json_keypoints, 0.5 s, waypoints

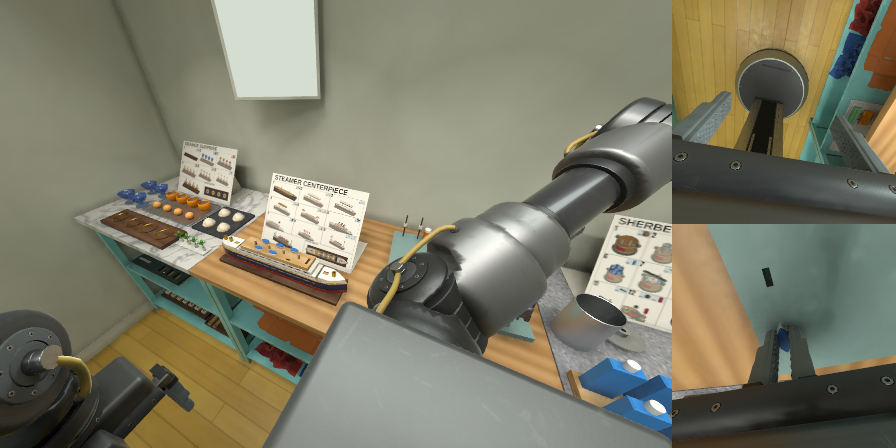R -175 -625 36, -17 -3 -99, 16 -99 0, 13. L 316 -20 268, 0 0 -100, 0 -100 0, 110. Base. Head -63 35. Camera 90 -79 631, 37 -73 -58, -89 -45 0
{"right": {"points": [-154.6, -621.4, 154.0, -177.3, -608.7, 35.7, -172.0, -641.3, 35.8]}, "left": {"points": [316.3, -20.5, 388.4, 316.4, -85.4, 268.4, 316.2, 44.6, 268.5]}, "base": [0.0, 0.0, 0.000], "head": [-1.099, 0.619]}

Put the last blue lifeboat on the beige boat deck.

{"right": {"points": [-121.1, -614.3, 182.7, -143.3, -604.5, 64.4, -139.0, -631.2, 64.5]}, "left": {"points": [316.8, -20.9, 388.5, 316.8, -85.9, 268.5, 316.7, 44.1, 268.5]}, "base": [-0.2, 0.4, 0.000]}
